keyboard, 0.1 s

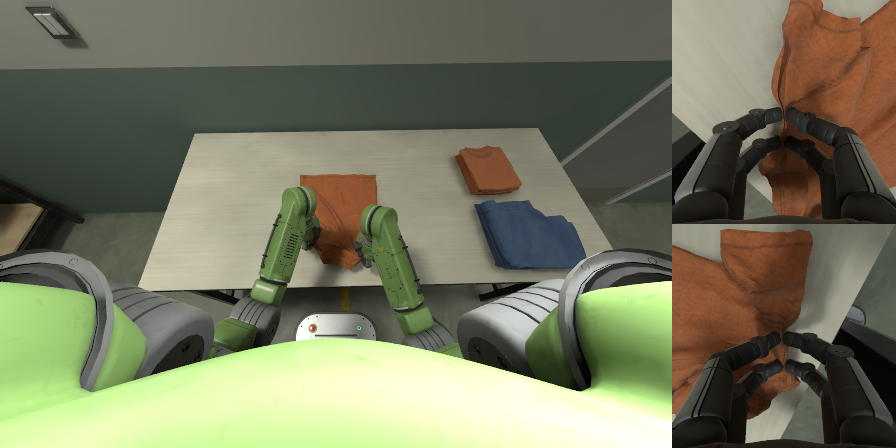R 105 735 252, 0 100 0, 35 0 -94, 0, tips 18 -10 143, 18 6 142, -18 7 143, -18 -9 143. L -97 748 316, 0 100 0, 54 0 84, 0, tips 19 9 143, 18 -8 143, -18 -8 143, -18 8 143. Base. Head 0 63. Camera 804, 0 89 45, 100 0 0

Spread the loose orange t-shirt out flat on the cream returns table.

L> a1 s2 q1 x1
